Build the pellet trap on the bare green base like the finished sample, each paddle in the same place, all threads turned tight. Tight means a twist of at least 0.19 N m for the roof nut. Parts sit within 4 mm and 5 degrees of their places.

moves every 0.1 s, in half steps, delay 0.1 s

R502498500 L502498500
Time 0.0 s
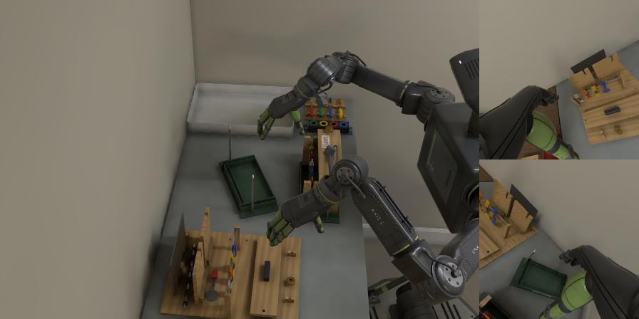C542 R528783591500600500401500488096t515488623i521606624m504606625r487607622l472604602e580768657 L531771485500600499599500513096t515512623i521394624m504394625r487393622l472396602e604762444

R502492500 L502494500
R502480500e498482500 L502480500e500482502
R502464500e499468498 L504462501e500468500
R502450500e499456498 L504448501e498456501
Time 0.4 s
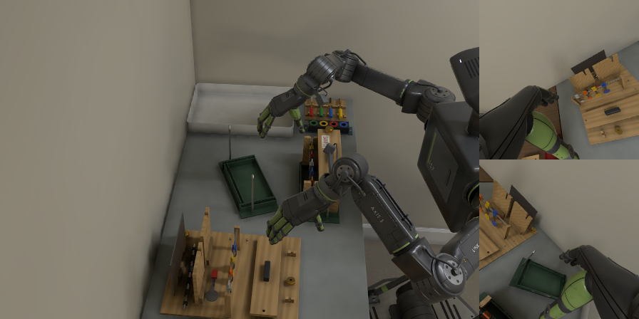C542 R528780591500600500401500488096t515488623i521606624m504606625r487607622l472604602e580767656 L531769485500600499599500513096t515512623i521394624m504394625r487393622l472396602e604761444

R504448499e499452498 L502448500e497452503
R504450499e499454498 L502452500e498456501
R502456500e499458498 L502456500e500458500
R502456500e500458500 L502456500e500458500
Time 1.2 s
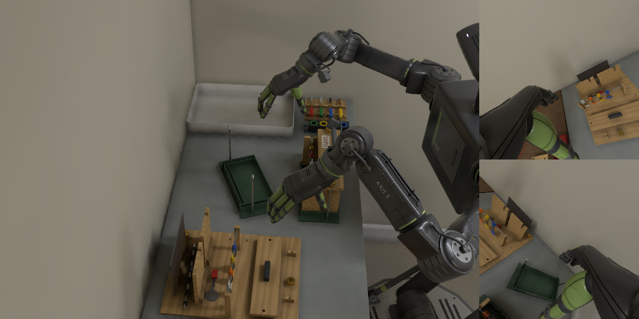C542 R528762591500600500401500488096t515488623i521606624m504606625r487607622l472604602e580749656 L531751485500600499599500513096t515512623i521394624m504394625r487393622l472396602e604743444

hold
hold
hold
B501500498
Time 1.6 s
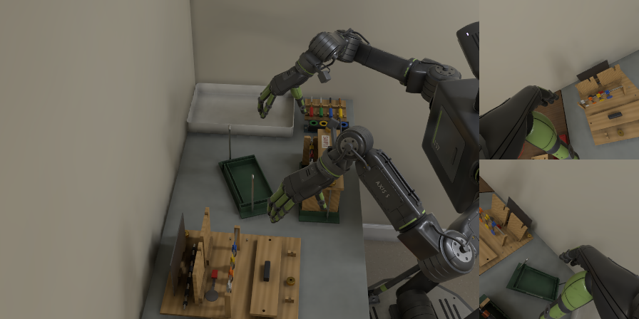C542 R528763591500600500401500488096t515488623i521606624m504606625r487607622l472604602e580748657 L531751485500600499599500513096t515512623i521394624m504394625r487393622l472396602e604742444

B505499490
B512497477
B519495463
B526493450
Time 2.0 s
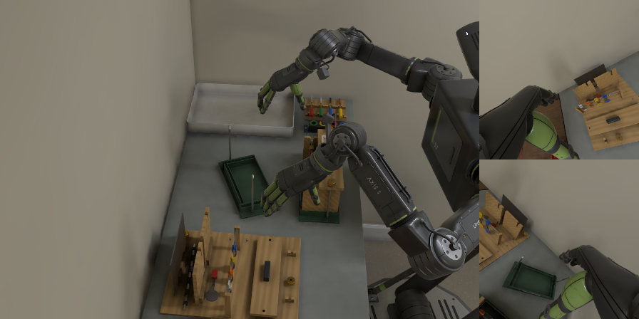C542 R527762597500600500400500493096t515488623i521606624m504606625r487607622l472604602e581748659 L526751491500600500600501508096t515512623i521394624m504394625r487393622l472396602e598742446

B531491439
B535490432
B537489428
B537488427
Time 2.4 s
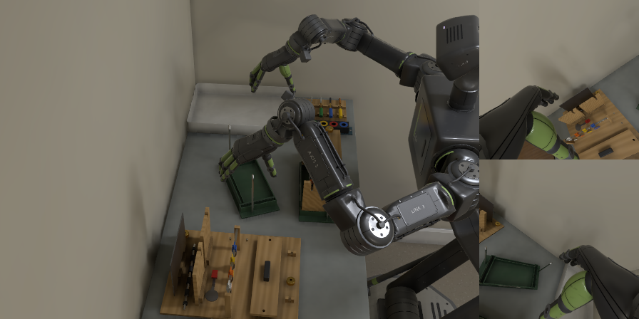C542 R522763624500600500401500511096t515488623i521606624m504606625r487607622l472604602e586749674 L501752520500600500599500489096t515512623i521394624m504394625r487393622l472396602e567742461

B536489429
R506496501 B533490434
B530491441
B524493452
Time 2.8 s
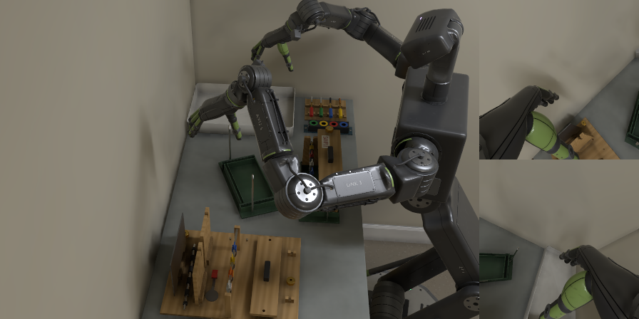C542 R523763655500600499405500532096t515488623i521606624m504606625r487607622l472604602e597748690 L481752558500600499595500469096t515512623i521394624m504394625r487393622l472396602e533742486

B518495464
B511497479
hold
hold
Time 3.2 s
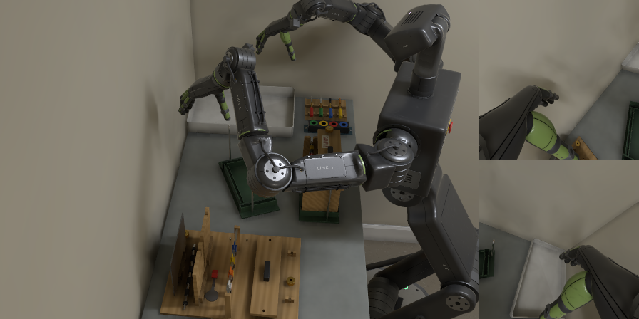C542 R526763669500600499408500540096t515488623i521606624m504606625r487607622l472604602e605748698 L475751576500600499592500460096t515512623i521394624m504394625r487393622l472396602e517742502

hold
hold
hold
hold
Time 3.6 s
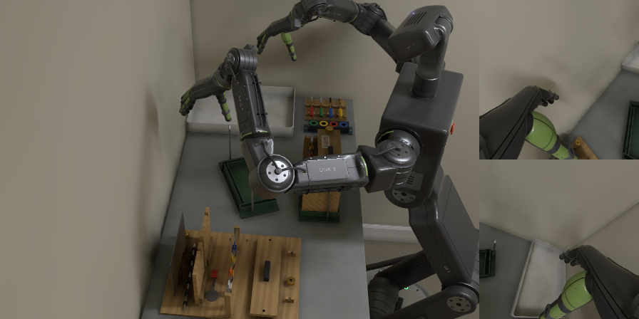C542 R527762667500600500408500540096t515488623i521606624m504606625r487607622l472604602e604748698 L476751574500600500592500461096t515512623i521394624m504394625r487393622l472396602e517742502

hold
hold
hold
hold
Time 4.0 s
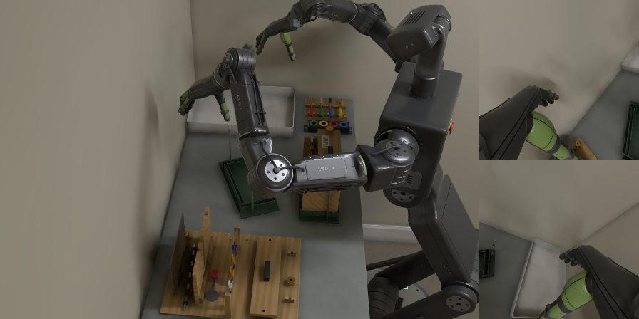C542 R526763668500600500408500540096t515488623i521606624m504606625r487607622l472604602e604748698 L475751575500600499592500460096t515512623i521394624m504394625r487393622l472396602e517742503

hold
Lr500504501
Li501500500m501500500r500524499l501512505
Li502500500m502500500r501558481l504543504
R502498499 Lr502560455l507563481
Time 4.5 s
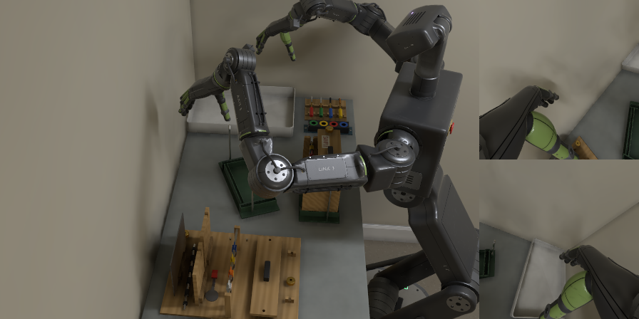C542 R526763668500600500408500540096t515488623i521606624m504606625r487607622l472604602e604748698 L475751575500600500592500461096t515512623i521394624m504394625r488400622l472398604e517742503

Li502500500r503539449l506551456
Ll503523456
Lr501501488
Ll500499494
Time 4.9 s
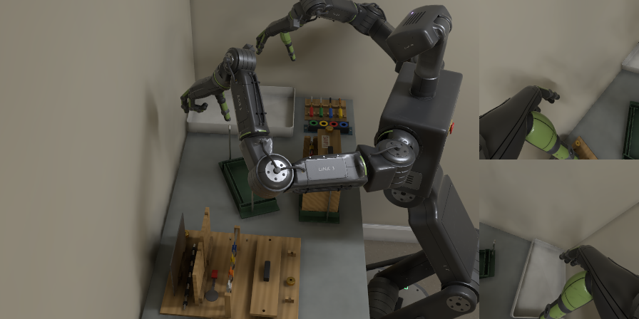C542 R526763668500600500408500540096t515488623i521606624m504606625r487607622l472604602e604748698 L476751575500600500592500460096t515512623i524395624m506394625r490460572l479463569e517742502

R506500501 L501498496t500492501i500511501m500508500r500499496l500499497
R520506509 L497498485500498500500t500488501i500515501m500512500
R539510518 L494498474500496500500t500486501i500513500m500512500
R555516526 L491500463500494500500t500488500i500511500m500512500
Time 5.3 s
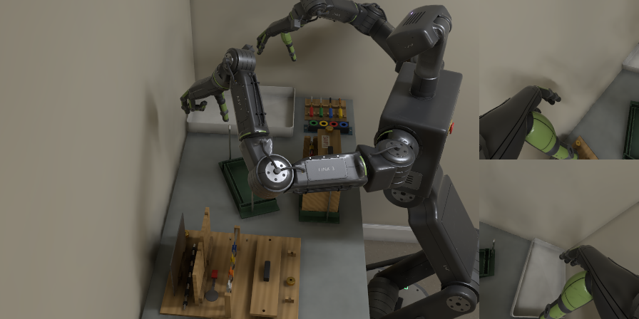C542 R528763669500600500408500540096t515488623i521606624m504606625r487607622l472604602e606749699 L475751574500600499592500461088t515505624i524405626m506401625r490460567l478461561e517742502

R559518529500498500500 L487500454500492500500t500487500i500512500m500512500
R544514523 L483504444500492500500t500487500i500513500m500512500
R524506512 L482510440500492500500t500488500i500512500m500512500
R510502502 L480522440500492500500t500489500i500512500m500512500
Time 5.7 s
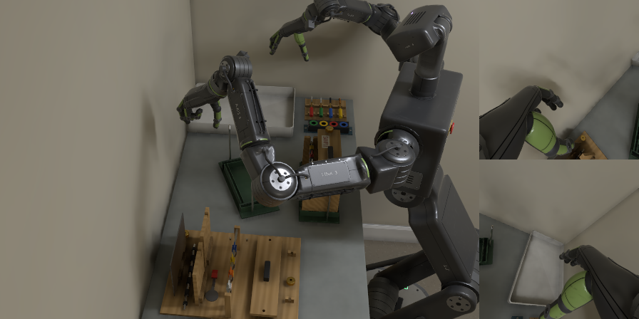C542 R538767675500600500408500539096t515488623i521606624m504606625r487607622l472604602e618752703 L472752564500600499594500466057t515490624i524420625m506416625r490459566l478461560e519744496

R502498499 L479532441500490500500t500491500i500512500m500512500
L481542444500492502500t500491500i500512500m500512500
L486548449500492502500t500490500i500506500m500512500
L487550454500492500500t500490500i500505500m500505500
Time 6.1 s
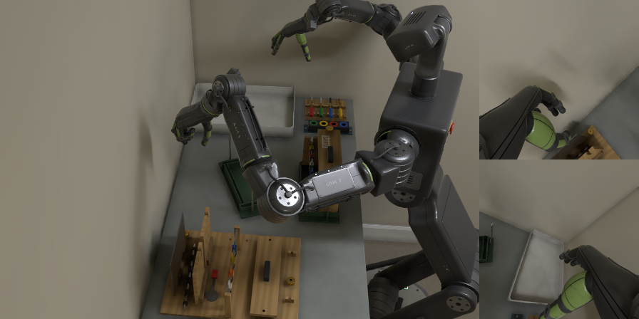C542 R539767675500600500408500539096t515488623i521606624m504606625r487607622l472604602e620752703 L467759552500600499596500472030t515478624i524434626m506430625r490459566l478461560e523748487

L486552455500494500500t500496500m500505500
L486554455500494500500t500496500e523516464
L486554455500492500500t500495499i499503499m500504499l501500499
L486552457500492500500t500499500i500500499m500501500
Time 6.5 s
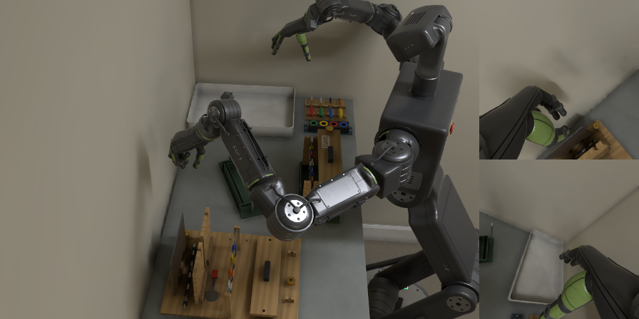C542 R539767675500600500408500539096t515488623i521606624m504606625r487607622l472604602e620752703 L464771542500600499597500477016t515470625i524439626m506438626r490459566l478461560e528753479

L488556458500494500500t500499500i500499500
L487556460500494502500
L489556460500494502500
L489558462500494500500
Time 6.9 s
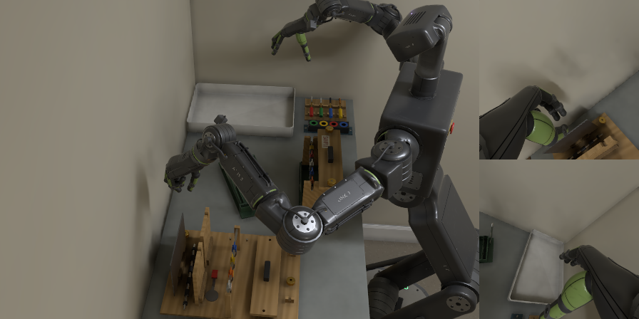C542 R539767675500600500408500539096t515488623i521606624m504606625r487607622l472604602e620752703 L461783532500600499598500482013t515467624i524439625m506439626r490459566l479461559e533756473

L489558462502494500500i500501500
L489558462500494500500
L488558464500494502500
L491552469500494502500
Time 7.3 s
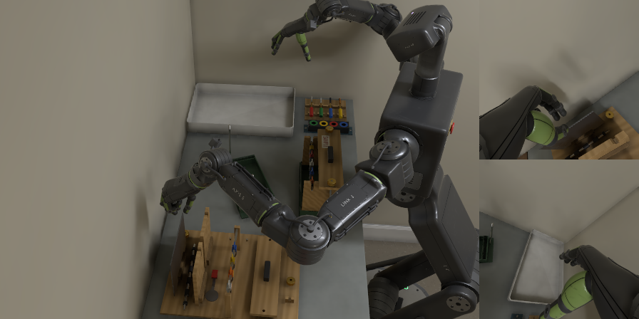C542 R539767675500600500408500539096t515488623i521606624m504606625r487607622l472604602e620752703 L458796524500600499599500486013t515467624i524439625m506439626r490460566l479461559e537759468

L494542474
L493534478500496500500
L495528480
L499518487
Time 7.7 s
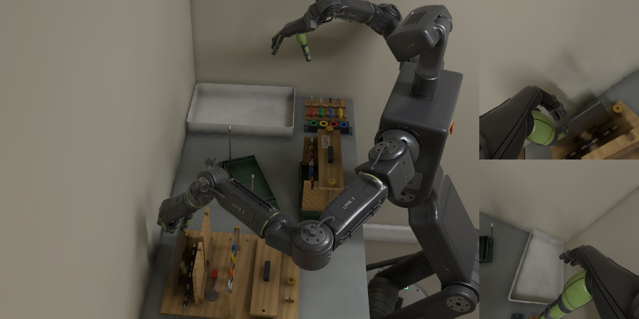C542 R539767675500600500408500539096t515488623i521606624m504606625r487607622l472604602e620752703 L456807518500600499599500489013t515467624i524440625m506439626r490459566l479461559e539761467

L501510494
L500502498
hold
hold
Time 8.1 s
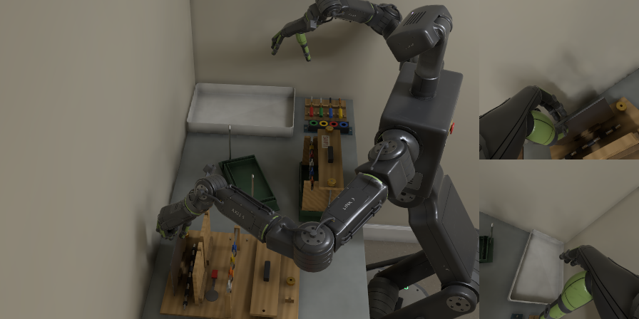C542 R539767675500600500408500539096t515488623i521606624m504606625r487607622l472604602e620752703 L455810516500600499599500490013t515467624i524440625m506439626r490460566l479461559e540762466

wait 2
L504496501
R506498501 L506494501
hold
R504496501
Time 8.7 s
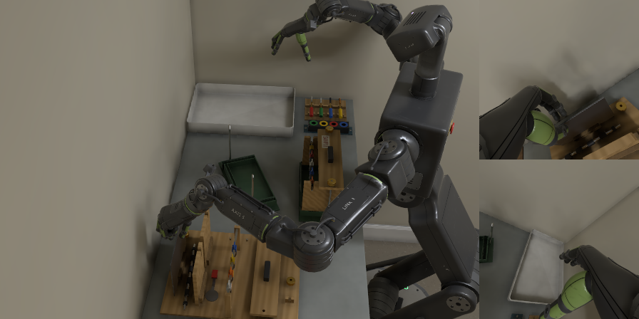C542 R539767675500600500408500539096t515488623i521606624m504606625r487607622l472604602e620752703 L455809516500600499599500490013t515467624i524440625m506439626r490460566l479461559e540762466

hold
R502498500
L502500500
L502508500
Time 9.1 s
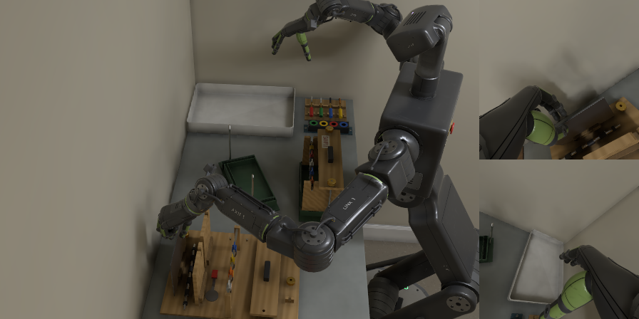C542 R540767675500600500408500539096t515488623i521606624m504606625r487607622l472604602e620752703 L455809516500600499599500490013t515467624i524440625m506439626r490460566l479461559e540762466

L502520499500498500500
L502528499
L502528500
L502520500
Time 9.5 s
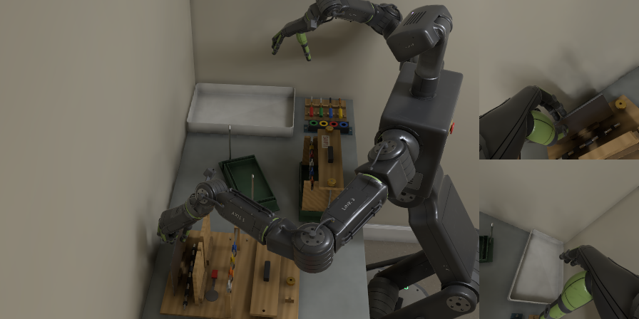C542 R540767675500600500408500539096t515488623i521606624m504606625r487607622l472604602e620752703 L455814516500600499600500491013t515467624i524440625m506439626r490460566l479461559e540763466

L502512500
L502504500
hold
hold
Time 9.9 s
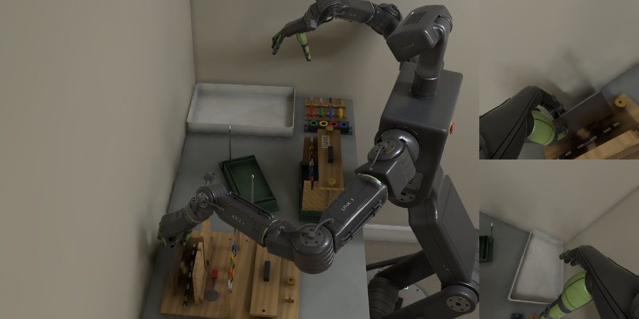C542 R540767675500600500408500539096t515488623i521606624m504606625r487607622l472604602e620752703 L455817516500600499600500491013t515467624i524440625m506439626r490460566l479461559e540764466

Lt500495500i500505500m500505500
hold
Lt500495500i500505500m500506500
Lt500495500i500506500m500506500
Lt500496500i500505500m500506500
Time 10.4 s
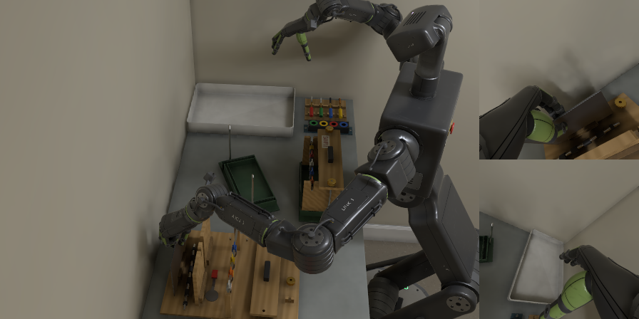C542 R540767675500600500408500539096t515488623i521606624m504606625r487607622l472604602e620752703 L455817516500600499600500491003t515462624i524445626m506445626r490460566l479461559e540764466

Lt500499499i500502499m500501499
Lt502482493i498507496m500507495r500500499l500500499
Lt504467483i496514493m499514491r500500497l500500497
Lt506460476i495519490m498519488
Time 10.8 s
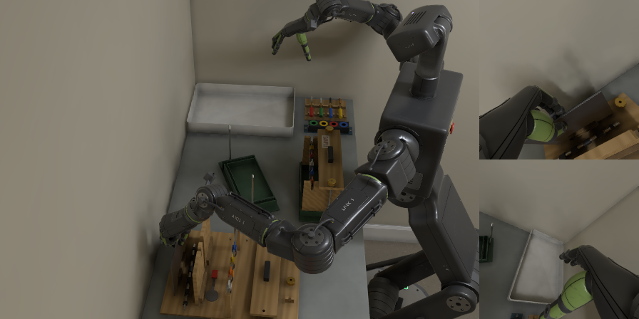C542 R540767675500600500408500539096t515488623i521606624m504606625r487607622l472604602e620752703 L455817516500600499600500491000t515460624i524447625m506447625r490460565l479461559e540764466

Lr500500497
Li495520490m497520488r500500497l501499498
Ll501499498
Lr500500497l500499498
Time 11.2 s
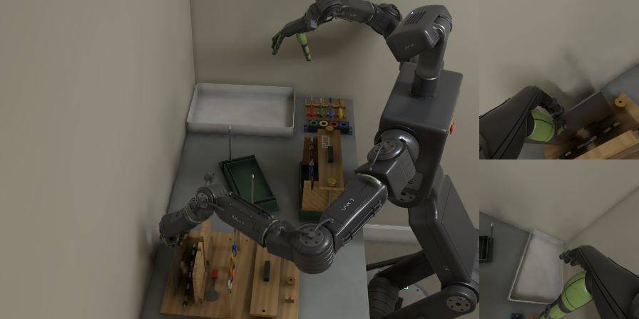C542 R540767675500600500408500539096t515488623i521606624m504606625r487607622l472604602e620752703 L455817516500600499600500491000t515459623i523447625m507447625r490460561l479460556e540764466

Ll501502499
hold
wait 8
L502484500
L502470500e498488500
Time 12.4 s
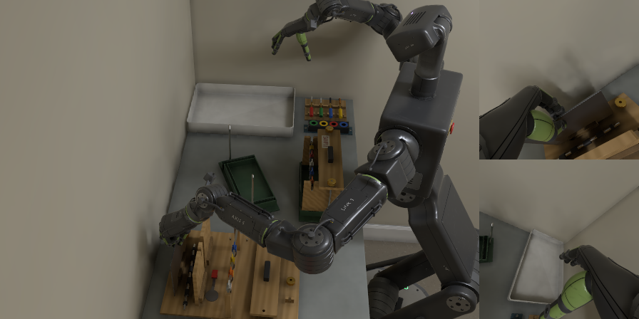C542 R540767675500600500408500539096t515488623i521606624m504606625r487607622l472604602e620752703 L455817516500600499600500491000t516459623i524447625m507447625r491460559l480462554e540764466

L504450501e501482496
L507438506
L513424522500498500500
L521420540500496500500
